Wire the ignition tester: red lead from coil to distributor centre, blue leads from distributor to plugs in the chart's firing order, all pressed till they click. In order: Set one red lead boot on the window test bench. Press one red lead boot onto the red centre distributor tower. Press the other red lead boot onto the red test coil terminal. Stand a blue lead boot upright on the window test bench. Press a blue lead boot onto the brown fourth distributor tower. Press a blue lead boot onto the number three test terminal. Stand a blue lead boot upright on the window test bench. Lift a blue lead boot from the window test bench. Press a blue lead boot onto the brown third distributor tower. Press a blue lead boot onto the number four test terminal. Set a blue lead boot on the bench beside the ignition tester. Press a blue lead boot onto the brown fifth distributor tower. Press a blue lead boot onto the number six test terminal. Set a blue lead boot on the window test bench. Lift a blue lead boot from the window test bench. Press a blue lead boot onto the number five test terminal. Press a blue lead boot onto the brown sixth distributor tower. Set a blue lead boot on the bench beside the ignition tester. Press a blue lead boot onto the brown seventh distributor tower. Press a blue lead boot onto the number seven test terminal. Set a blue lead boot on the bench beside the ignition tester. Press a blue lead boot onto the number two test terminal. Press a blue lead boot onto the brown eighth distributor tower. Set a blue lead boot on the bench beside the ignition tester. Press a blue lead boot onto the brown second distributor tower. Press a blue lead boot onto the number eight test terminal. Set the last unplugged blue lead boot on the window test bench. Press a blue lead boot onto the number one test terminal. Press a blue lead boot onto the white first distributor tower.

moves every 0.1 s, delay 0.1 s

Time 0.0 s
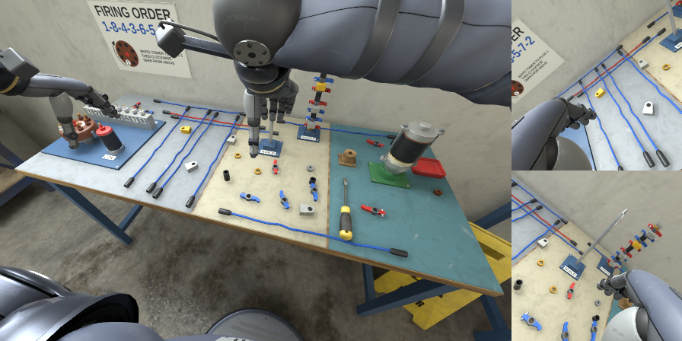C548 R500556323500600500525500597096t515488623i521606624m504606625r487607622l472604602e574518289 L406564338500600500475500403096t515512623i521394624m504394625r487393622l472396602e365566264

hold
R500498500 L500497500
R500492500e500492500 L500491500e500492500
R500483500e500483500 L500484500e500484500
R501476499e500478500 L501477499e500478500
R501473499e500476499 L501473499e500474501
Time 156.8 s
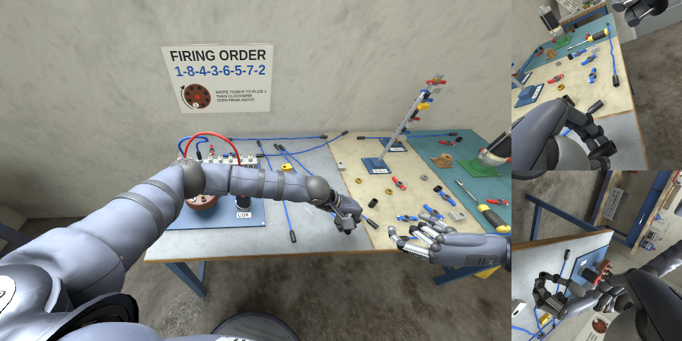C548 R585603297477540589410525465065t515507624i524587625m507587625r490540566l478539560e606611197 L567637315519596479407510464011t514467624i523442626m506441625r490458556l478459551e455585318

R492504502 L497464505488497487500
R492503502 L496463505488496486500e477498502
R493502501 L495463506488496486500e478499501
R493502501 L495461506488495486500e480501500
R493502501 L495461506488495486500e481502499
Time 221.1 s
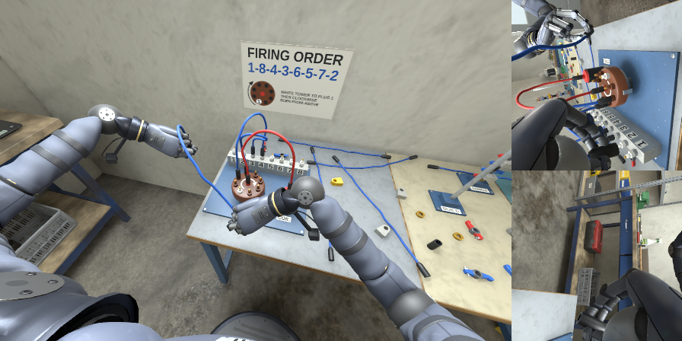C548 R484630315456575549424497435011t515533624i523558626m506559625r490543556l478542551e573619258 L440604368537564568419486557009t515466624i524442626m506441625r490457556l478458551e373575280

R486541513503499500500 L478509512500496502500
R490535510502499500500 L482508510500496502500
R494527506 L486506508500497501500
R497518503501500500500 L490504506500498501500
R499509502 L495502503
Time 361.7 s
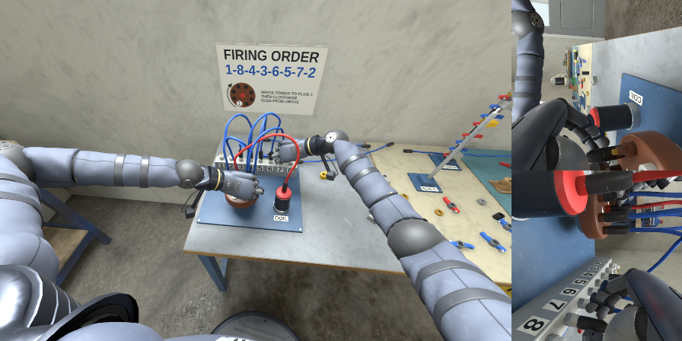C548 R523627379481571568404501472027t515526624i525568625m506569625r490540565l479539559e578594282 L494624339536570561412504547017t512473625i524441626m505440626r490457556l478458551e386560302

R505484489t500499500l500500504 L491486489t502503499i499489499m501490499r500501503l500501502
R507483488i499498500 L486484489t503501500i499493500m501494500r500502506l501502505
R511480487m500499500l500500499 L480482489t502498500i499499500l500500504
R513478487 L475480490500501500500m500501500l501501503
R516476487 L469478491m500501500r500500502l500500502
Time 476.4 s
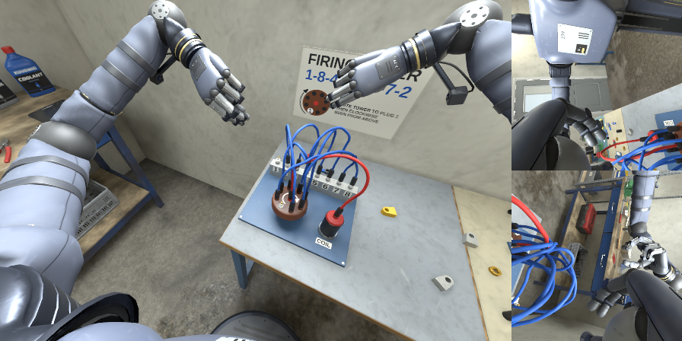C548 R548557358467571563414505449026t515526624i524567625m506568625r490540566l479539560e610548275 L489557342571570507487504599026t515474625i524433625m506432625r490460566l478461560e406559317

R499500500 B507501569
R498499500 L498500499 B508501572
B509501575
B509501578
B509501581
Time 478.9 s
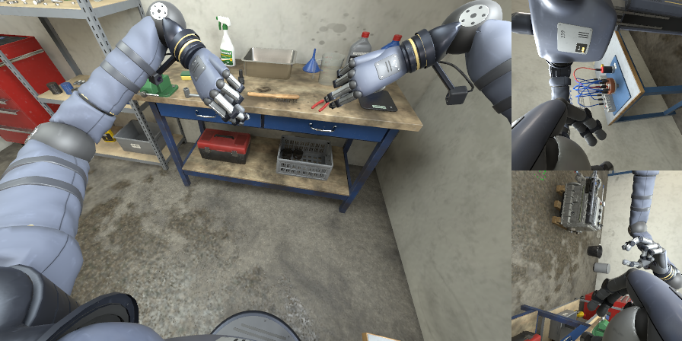C548 R548557358468571563414505449026t515526624i524567625m506568625r490540566l479539560e611548274 L489557342571570507486504599026t515474625i524433625m506432625r490460566l478461560e406560317

R502500499 B501501514
hold
L501499499 B497500502
B490500502
B481500504
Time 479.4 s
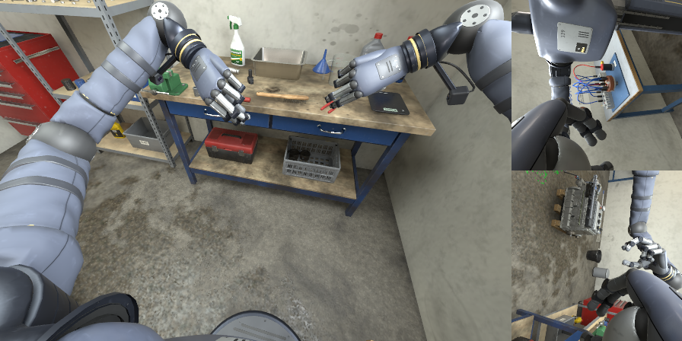C548 R548557357467571563414505449026t515526624i524567625m506568625r490540566l479539560e610548274 L489557342571570507486504599026t515474625i524433625m506432625r490460566l478461560e405559316

L499499496501501500500 B472500507
B463500511
R499498497 L498498497 B455499514
B449499514
B443499514
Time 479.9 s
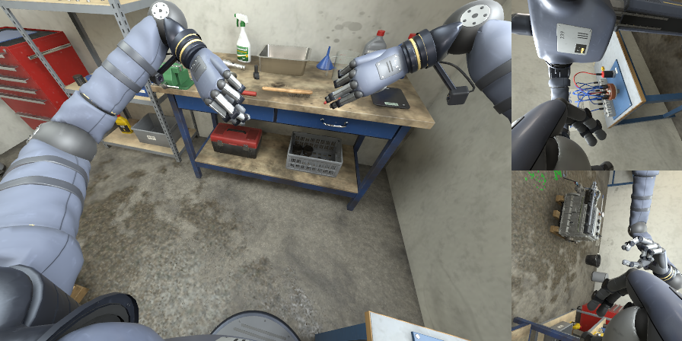C548 R549557358467571563414505449026t515526624i524567625m506568625r490540566l479539560e610548275 L489557342571570507487504599026t515474625i524433625m506432625r490460566l478461560e406559317

B438499513
L501499498 B434499514
B431498514
B430498514
B430498513
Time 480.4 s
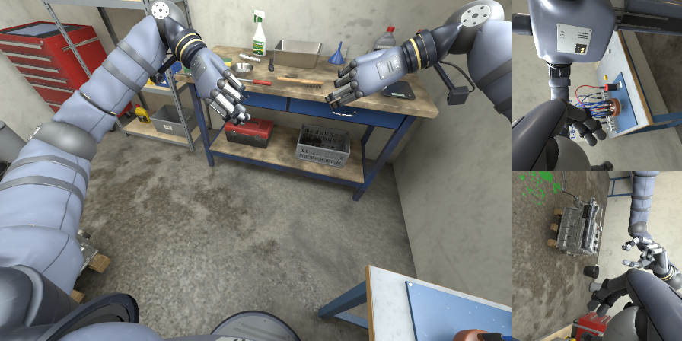C548 R549557358467571563414505449026t515526624i524567625m506568625r490540566l479539560e610548275 L489557342571570507487503599026t515474625i524433625m506432625r490460566l478461560e406559317

B431499511
B432499511
B436499510
B441499510
B447499508
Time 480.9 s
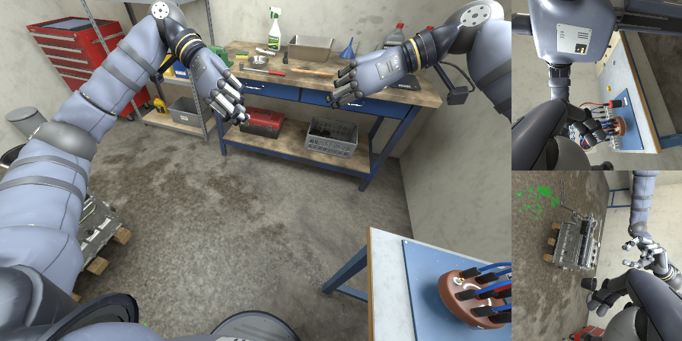C548 R549557358467571563414505450026t515526624i524567625m506568625r490540566l479539560e610548276 L489557342571570507487503599026t515474625i524433625m506432625r490460566l478461560e406560318

B453499507
B460499506
B468499504
B477499502
B486499501
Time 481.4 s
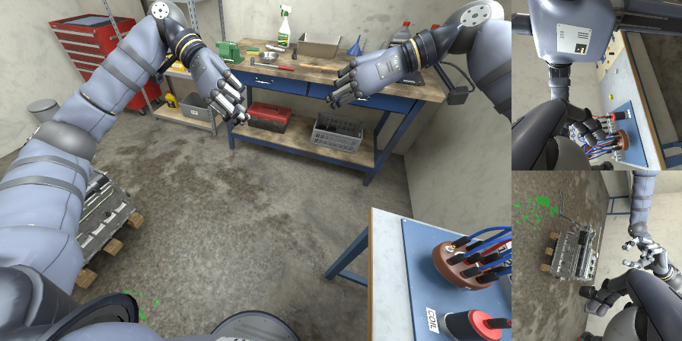C548 R549557358468570563414505450026t515526624i524567625m506568625r490540566l479539560e611548277 L489557342571570507487503599026t515474625i524433625m506432625r490460566l478461560e406560319

B494499499
B496499493
B492499483
B486500471
R501497495 L501498495 B480500458
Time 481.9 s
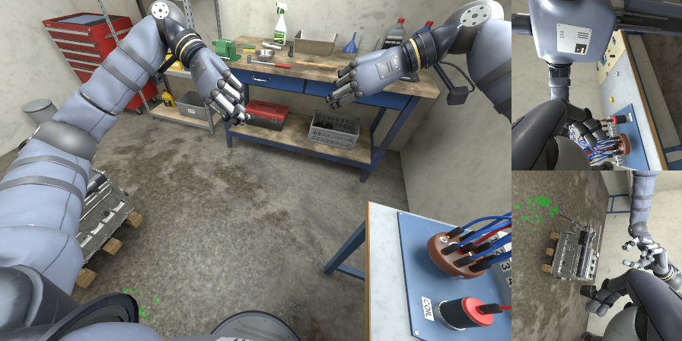C548 R549557357467571562414505449026t515526624i524567625m506568625r490540566l479539560e610548274 L489557342571570507487504599026t515474625i524433625m506432625r490460566l478461560e406559316

L502498496 B475501448
R502499497 L502499498 B471501439
B468502431
B465502424
B462503420
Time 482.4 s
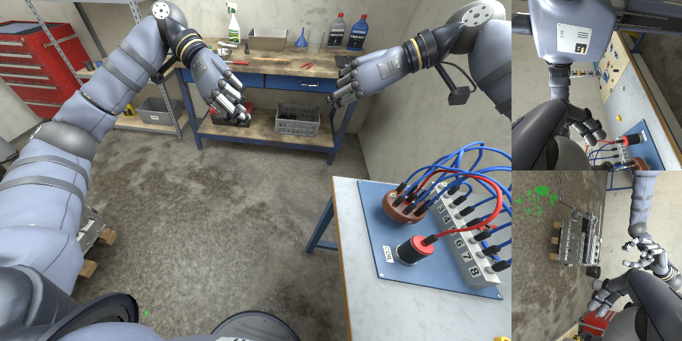C548 R549557357467571563414505449026t515526624i524567625m506568625r490540566l479539560e610548274 L489557342571570507487504599026t515474625i524433625m506432625r490460566l478461560e406559317

L501499498 B460503418
R500499498500501500500 B460503417
B461503419
B462503421
B464503426
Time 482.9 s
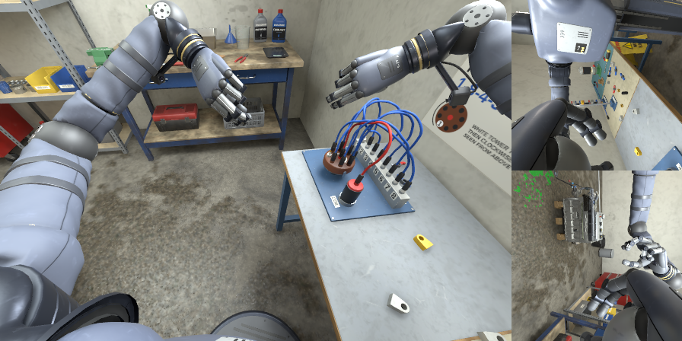C548 R549557357468571563413505450026t515526624i524567625m506568625r490540566l479539560e609548280 L490557342571570507487503599026t515474625i524433625m506432625r490460566l478461560e404559317

B467503433
B471502441
L498500501 B475502451
R498500502 B480502461
B486501472
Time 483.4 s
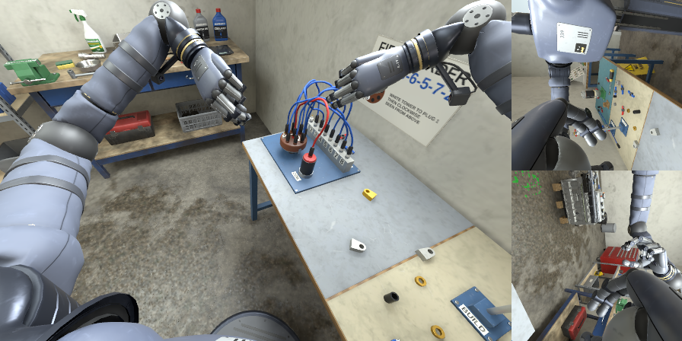C548 R549557357468571563413505450026t515526624i524567625m506568625r490540566l479539560e610548275 L490557342571570507487503599026t515474625i524433625m506432625r490460566l478461560e406559318

R498501502 L498501501 B492501484
R498501502500499500500
R498501502
hold
hold
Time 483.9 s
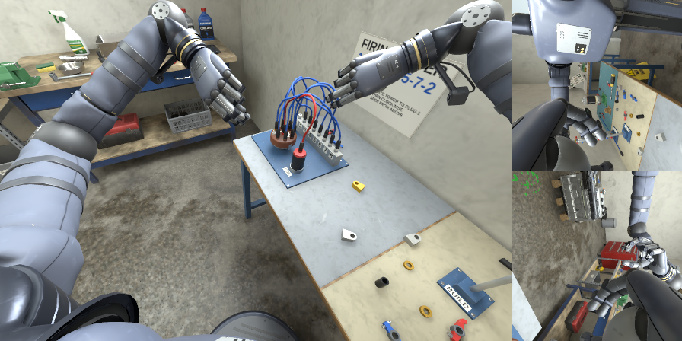C548 R549557357467571563414505449026t515526624i524567625m506568625r490540566l479539560e610549275 L489557342571570507487504599026t515474625i524433625m506432625r490460566l478461560e406560317

hold
L500499499
hold
hold
hold
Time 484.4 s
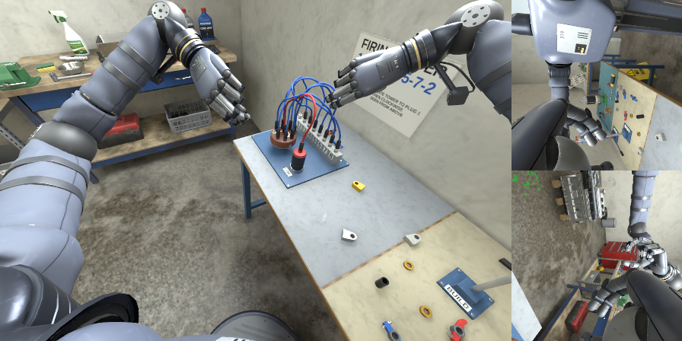C548 R549557358467571563414505449026t515526624i524567625m506568625r490540566l479539560e610549275 L489557342571570507487503599026t515474625i524433625m506432625r490460566l478461560e406560317

hold
R506500496500503500500t500498500i500502500m500501500 L500500499t500501500i500498500m500499500
R514501492500506500500 L500501498
R522502488500509500500 L500503497501499500500i500499500
R528502485500512500500 L499504497502499500500
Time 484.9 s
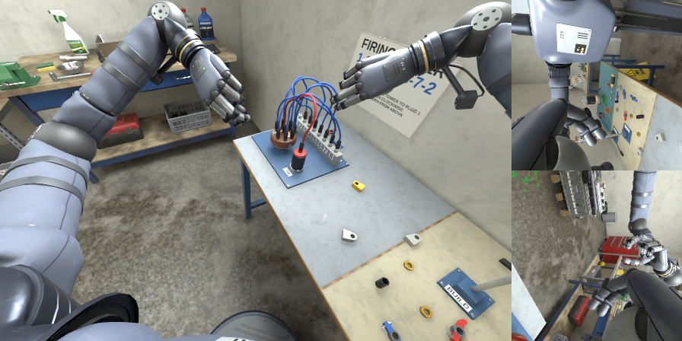C548 R554558355473571565410505457029t515525624i524569625m506569625r490540566l479539560e615550270 L489558341571570508486503599028t515475625i524431625m506431625r490460566l478461560e405560317

R534502481499515500500 L498504496502499500500
R539503478499517501500e528500458 L498505496502499500500
R540504478499519500500 L498506496502498500500
R539503479498519500500 L498505496502499500500
R537503480497519500500 L498505496502499500500
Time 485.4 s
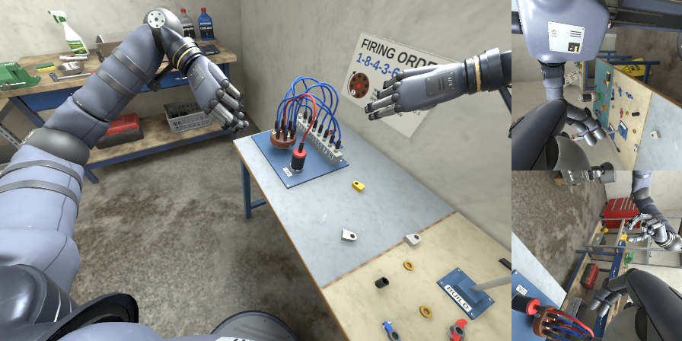C548 R575559344494572569401504487029t515524624i524569625m506569625r490540566l479539560e628550249 L488561340571570512484499599028t515475625i524431625m506431625r490460566l478461560e402562315

R535503482497519500500 L497506497502499500500
R534503483497519501500 L497506497502498500500
R533502483497519501500 L497505497
R532502484497519500500 L498505497502499499500
R531502485497519501500 L497505497502499499500
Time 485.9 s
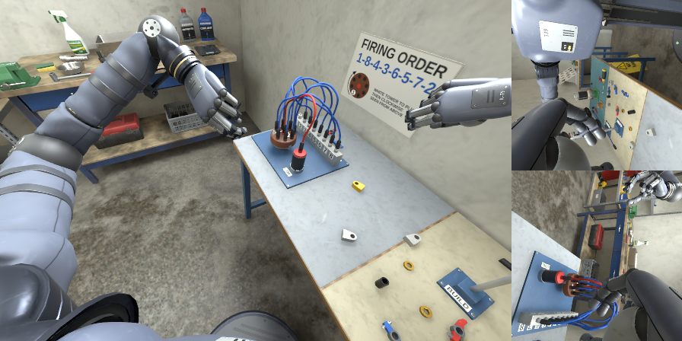C548 R596561334520576562404504526030t515524624i524569625m506569625r490540566l479539560e633550232 L487564338571569517481495598028t515475625i524431625m506431625r490460566l478461560e398563312

R530502487497519501500 L497506498502499498500
R529502489496518501500e502495481 L497505498502499498500
R529502491496518502500 L496506498502499498500
R529502493497519502500 L496505498502499498500
R529503495497519502500 L497505499502499498500
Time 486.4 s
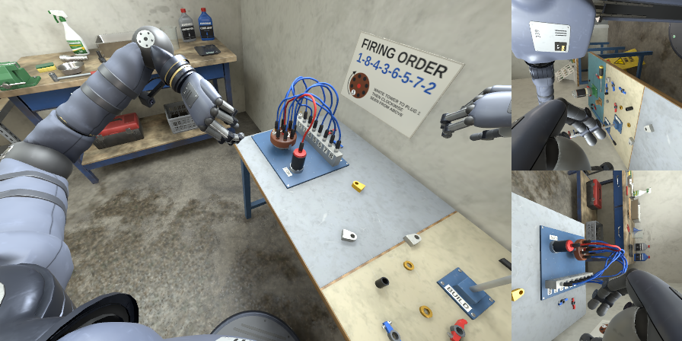C548 R611562328535580549416503555030t515524624i524569625m506569625r490540566l479539560e635548222 L485566337573566520479493598028t515475625i524431625m506431625r490460566l478461560e394565309

R529502497497519503500 L497505499502499498500
R529502500497519503500 L496506499502499497500
R528503502497519502500 L496506499502499496500
R527503505498519503500 L496505500503499496500
R528502507498519503500 L495505500503499496500
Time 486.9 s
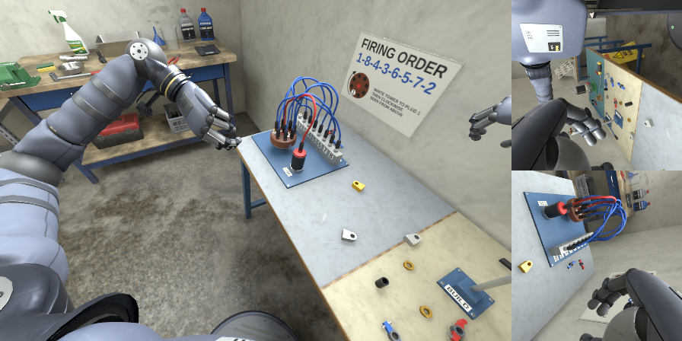C548 R627564328544584530441502580030t515524624i524569625m506569625r490540566l479539560e635548222 L483569337576560525477490597028t515475625i524431625m506431625r490460566l478461560e390567305

R528503509498519503500 L495506500503499495500
R527503510498518503500 L496506500502500495500
R527502511499518504500 L495505501502500495500
R527502511499519504500 L495505500503500495500
R526503508499519504500e497494514 L495506500503499495500
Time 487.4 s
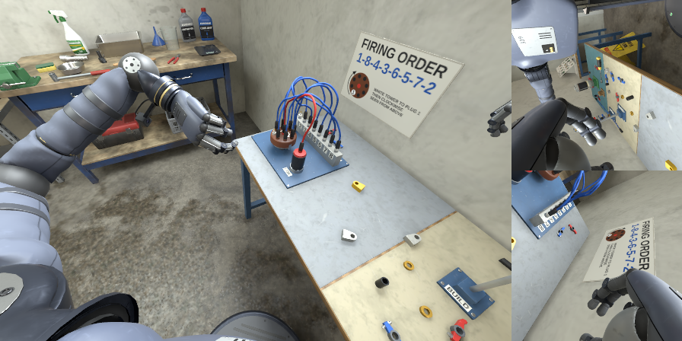C548 R642566332545589512472502596030t515524624i524569625m506569625r490540566l479539560e634548230 L481572337581552528475487596028t515475625i524431625m506431625r490460566l478461560e385569299

R525503506499518504500 L496506500503499495500e490499489
R525502502500518504500e498498511 L496505500502499496500
R524503499500519505500e498502509 L496505499502499497500
R523504496501519505500e499501505 L496506499502499497500
R522502493501518505500 L496505499502499497500
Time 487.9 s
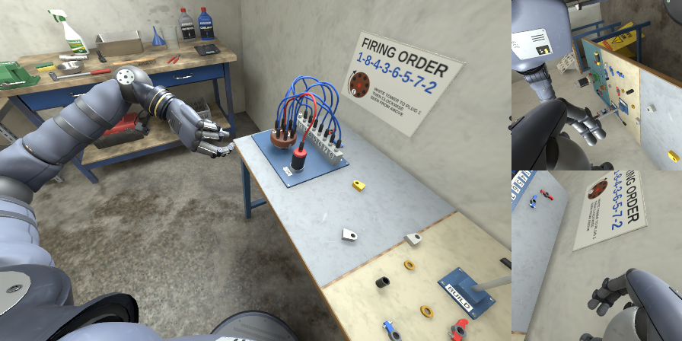C548 R655567332538593496506501600030t515524624i524569625m506569625r490540566l479539560e633545234 L479574337584545532472485595028t515475625i524431625m506431625r490460566l478461560e380569294

R522503488501518505500 L496505498502499497500
R521503485501518506500 L497506498502499498500
R520503482502518506500 L497506499502499499500
R520504480503518506500 L497506499502499499500
R520504478503518505500 L497505498
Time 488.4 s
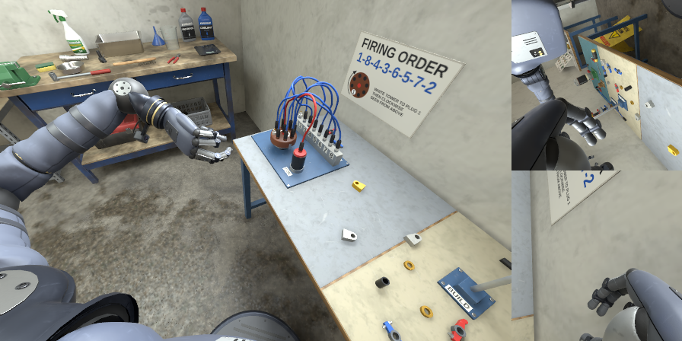C548 R666569324524596489539501592030t515524624i524569625m506569625r490540566l479539560e633546231 L477577337585540535470483594028t515475625i524431625m506431625r490460566l478461560e377569290

R519504475503518505500 L497505497501498499500
R518504473503518505500 L497506497502498500500
R517504471504518506500 L498506497502498500500
R517505470504518506500 L498506497501498500500
R517507470505518505500 L497507497501498500500
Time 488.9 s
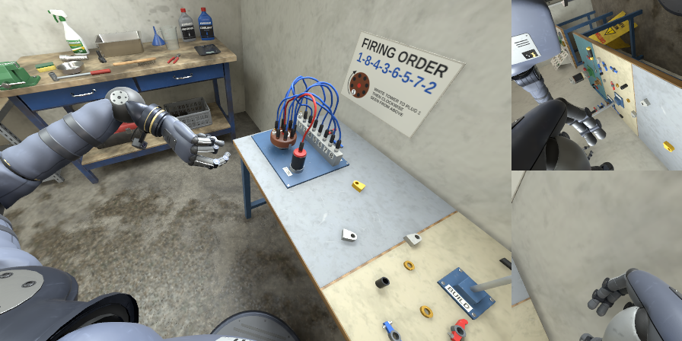C548 R675571309510599490568501574030t515524624i524569625m506569625r490540566l479539560e635548221 L476580336583539539466480592028t515475625i524431625m506431625r490460566l478461560e375568286

R517510470505518504500 L496508497502498501500
R517513469505517504500 L496509496502497501500
R516520471505516504500 L496510495502497501500
R514527474505515503500 L496511494502496502500
R512533478504513502500 L495511495502496502500
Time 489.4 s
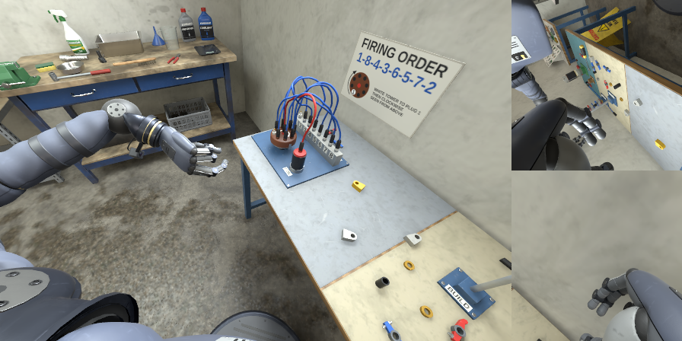C548 R683581294501600498587500549030t515524624i524569625m506569625r490540566l479539560e635550208 L474585334580539545462476589028t515475625i524431625m506431625r490460566l478461560e371565281

R509538483503510502500 L496510495501497502500
R506543489502506501500 L497508496501498501500
R504545494501503501500 L498506498501498501500
R503545497
R502544499500501500500 L499501500
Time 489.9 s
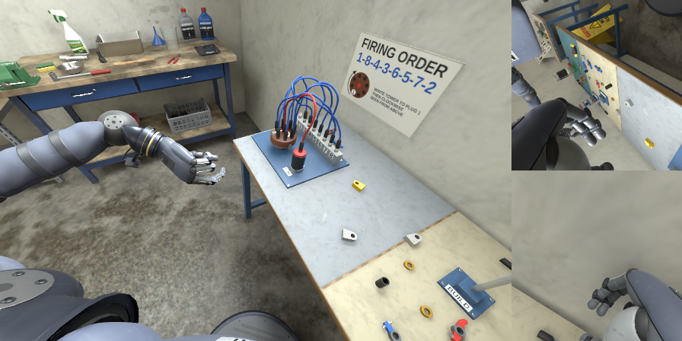C548 R687604288499600501592501540030t515524624i524569625m506569625r490540566l479539560e634551203 L472589332577540549458474587028t515475625i524431625m506431625r490460566l478461560e369562278

R501542500
R501540500 L500500500
R501538500
R501537500
R501532500e502502509
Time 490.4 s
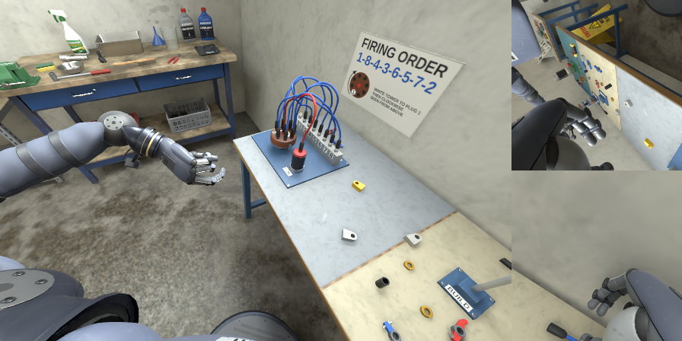C548 R687625288499600501592501539030t515524624i524569625m506569625r490540566l479539560e634554206 L472589332577540549458474587028t515475625i524431625m506431625r490460566l478461560e369562278

R501526500
R500518500
R499514499
R500506500
R500502500
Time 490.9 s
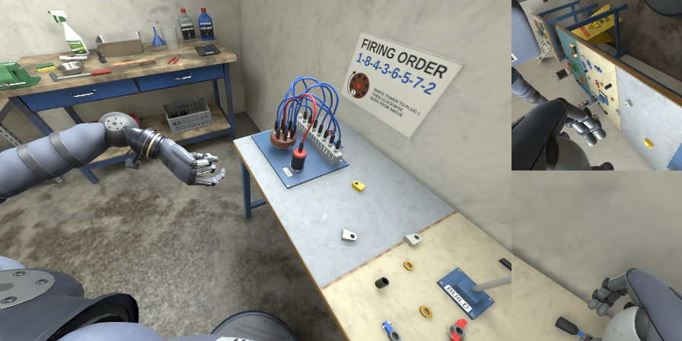C548 R687635288499600501592500539030t515524624i524569625m506569625r490540566l479539560e634556209 L472590332577540549458474587028t515475625i524431625m506431625r490460566l478461560e369562277

hold
hold
R501507501500499500500t500502500i500498500m500498500
R502515503t500507499m500497499r500500499l500500499
R503524505500498500500t500502500m500498500r500500501
R503529505500498500500t500507499i500497500m500497499r500500499
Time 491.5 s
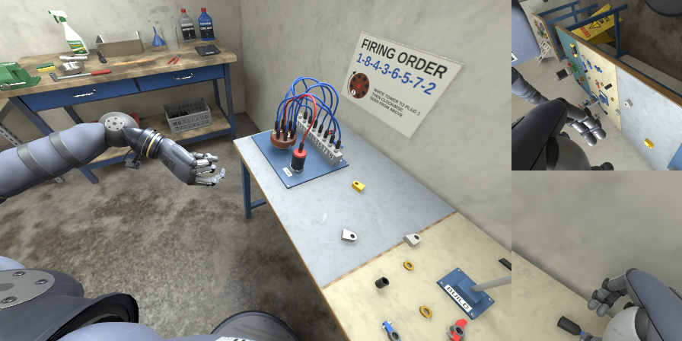C548 R688640289499600501592500540024t515528624i524567625m506567625r490540566l479539560e635558213 L472590332578540549458474587028t515475625i524431625m506431625r490460566l478461560e369562278

R502529504501498500500t500498500i500499500m500501500r500500501
R502525502m500501500
R501518501i500501500l500500501
R500512501500500499500
R500506500
